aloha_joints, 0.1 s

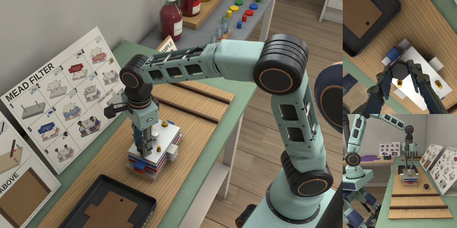R joints -42 17 -27 104 9 61 120, 454 148 932, 0 0 -100, 95 -31 0, 35. Torso joints 239. Base. Camera -52 665 1824, 42 -54 -73, -79 -62 1
[-0.730, 0.291, -0.469, 1.814, 0.149, 1.073, 2.091, 0.25, 0.239, 0.000, 0.000, 0.000]

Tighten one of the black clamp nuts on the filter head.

[-0.795, 0.302, -0.550, 1.816, 0.179, 1.074, 2.579, 0.18, 0.239, 0.000, 0.000, 0.000]
